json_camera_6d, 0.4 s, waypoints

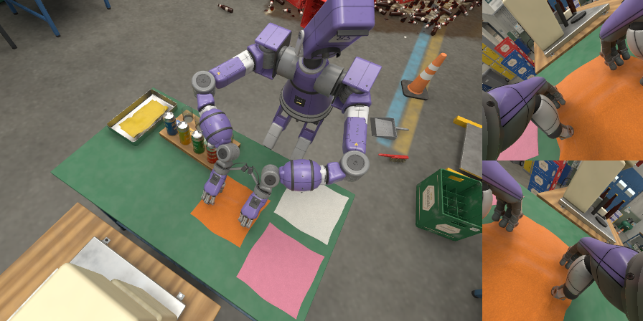R -105 152 1088, -6 53 85, -54 70 -47, 48, tips 15 15 124, 21 78 125, 4 78 125, -12 79 122. L 26 225 1053, -6 53 85, 54 -70 47, 48, tips 15 -15 125, 21 -78 125, 4 -78 125, -13 -79 122. Base. Camera 1035, 6 -53 -85
{"right": {"position": [-0.105, 0.152, 1.088], "rotation": [0.841, 0.486, -0.237, -0.537, 0.698, -0.474], "gripper": 0.048, "thumb": [0.015, 0.015, 0.124], "index": [0.021, 0.078, 0.125], "middle": [0.004, 0.078, 0.125], "ring": [-0.012, 0.079, 0.122]}, "left": {"position": [0.026, 0.225, 1.053], "rotation": [-0.839, -0.487, 0.243, 0.540, -0.695, 0.474], "gripper": 0.048, "thumb": [0.015, -0.015, 0.125], "index": [0.021, -0.078, 0.125], "middle": [0.004, -0.078, 0.125], "ring": [-0.013, -0.079, 0.122]}, "base": [0.000, 0.000, 0.000]}

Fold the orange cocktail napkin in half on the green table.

{"right": {"position": [-0.108, 0.159, 1.096], "rotation": [0.841, 0.487, -0.238, -0.537, 0.696, -0.476], "gripper": 0.048, "thumb": [0.015, 0.015, 0.124], "index": [0.021, 0.078, 0.125], "middle": [0.004, 0.079, 0.125], "ring": [-0.012, 0.079, 0.122]}, "left": {"position": [0.024, 0.231, 1.060], "rotation": [-0.839, -0.487, 0.243, 0.540, -0.693, 0.478], "gripper": 0.048, "thumb": [0.015, -0.015, 0.125], "index": [0.021, -0.079, 0.125], "middle": [0.004, -0.078, 0.125], "ring": [-0.013, -0.079, 0.122]}, "base": [0.000, 0.000, 0.000]}
